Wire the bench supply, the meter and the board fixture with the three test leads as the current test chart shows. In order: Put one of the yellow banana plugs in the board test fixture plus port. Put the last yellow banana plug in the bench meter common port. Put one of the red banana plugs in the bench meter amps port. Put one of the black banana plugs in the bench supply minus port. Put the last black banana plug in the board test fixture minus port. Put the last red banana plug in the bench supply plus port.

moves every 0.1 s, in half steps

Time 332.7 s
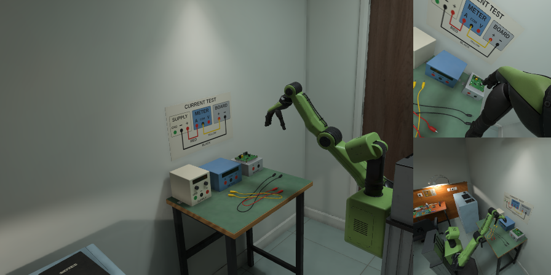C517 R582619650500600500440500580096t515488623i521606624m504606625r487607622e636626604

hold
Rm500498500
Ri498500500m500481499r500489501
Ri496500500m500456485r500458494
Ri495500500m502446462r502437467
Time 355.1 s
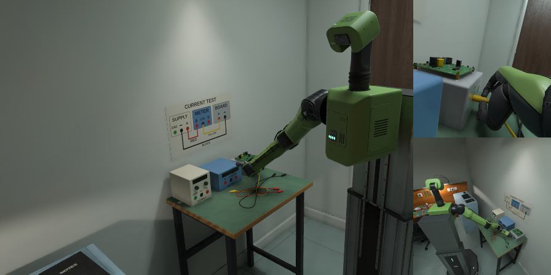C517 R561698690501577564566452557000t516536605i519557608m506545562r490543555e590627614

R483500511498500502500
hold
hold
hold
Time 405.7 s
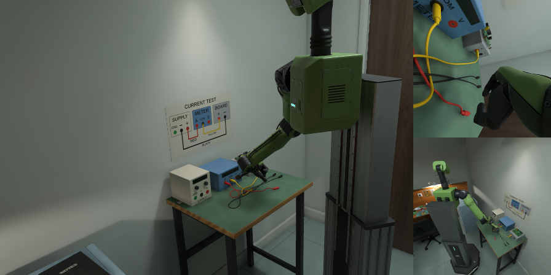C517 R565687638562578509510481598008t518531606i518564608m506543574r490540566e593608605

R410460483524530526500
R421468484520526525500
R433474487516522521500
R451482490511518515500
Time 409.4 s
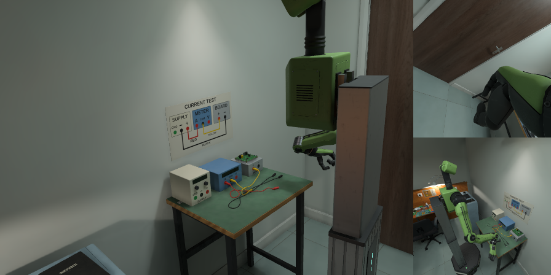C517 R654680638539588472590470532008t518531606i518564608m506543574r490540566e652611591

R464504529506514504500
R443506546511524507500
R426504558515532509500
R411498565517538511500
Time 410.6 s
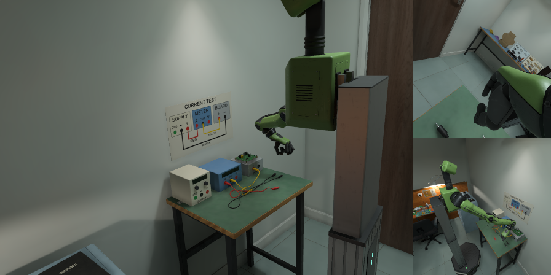C517 R596667668507599490584489447008t518531606i518564608m506543574r490540566e596595623

R415460517526536498500
R439472511526530494500
R462484505523524492500
R484494501517516493500
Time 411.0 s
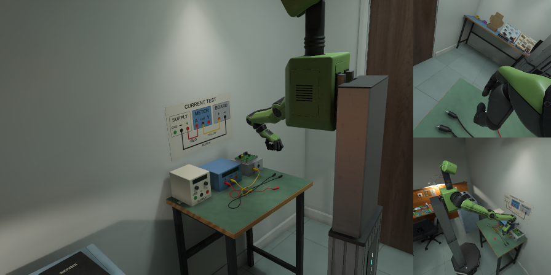C517 R585662671511599506571497430008t518531606i518564608m506543574r490540566e588590624

R494498498514510495500
R500500498508506495500
hold
hold
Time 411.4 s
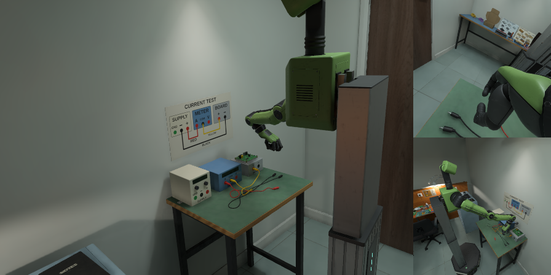C517 R585662671514599510568498427008t518531606i518564608m506543574r490540566e588593622

hold
R500502500
R500508500e498504502
R500520500e500518502
R500534500e500534500
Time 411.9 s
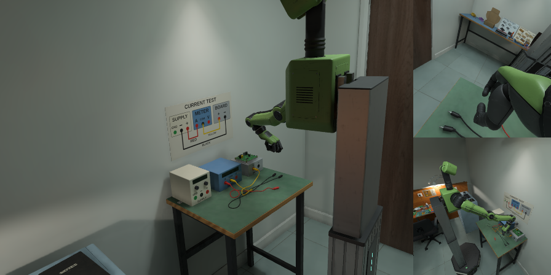C517 R585665671513599510568498427008t518531606i518564608m506543574r490540566e588594623

R500546500e498540500
R500556502e496538502
R498554502e496542502
R498550500e498544500
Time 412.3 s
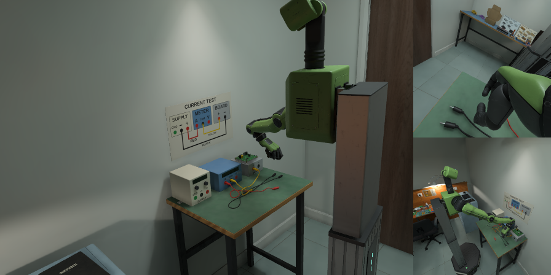C517 R585676671513599510568499427008t518531606i518564608m506543574r490540566e588602623

R498544500e500548500
R500546500e500546500
R500548502e500546500
R500548502e500546500
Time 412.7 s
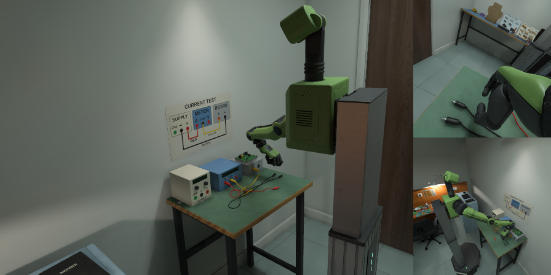C517 R585686671513599510568499427008t518531606i518564608m506543574r490540566e588613623

R498546502e500546500
R498546500e500546500
R498544500e500548500
R500536500e504550498
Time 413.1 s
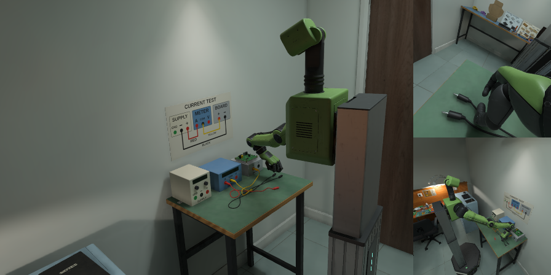C517 R585695671513599510568498427008t518531606i518564608m506543574r490540566e588623623

R500524500e504536500
hold
hold
hold
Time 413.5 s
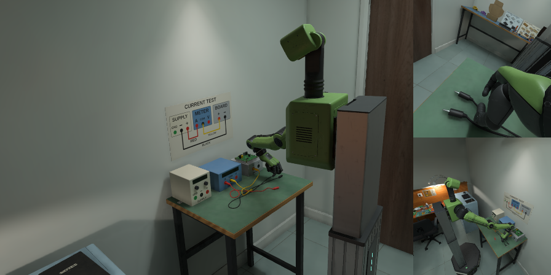C517 R585697671513599510568498427008t518531606i518564608m506543574r490540566e588627623

hold
hold
R513510509508494501500
R525520516516488501500
R533532517520486502500
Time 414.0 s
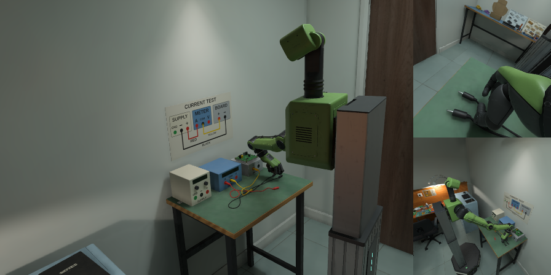C517 R587699673512598516571502430008t518531606i518564608m506543574r490540566e592631621

R529534514520486502500
R519534509514490503500
R508528503
R502516502
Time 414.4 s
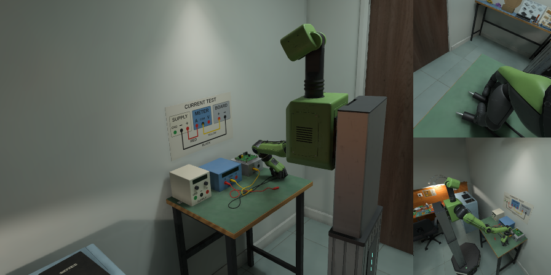C517 R591706675509596526576510435008t518531606i518564608m506543574r490540566e598637617

R500506500
R502506500500500500500
Rt500499501
hold
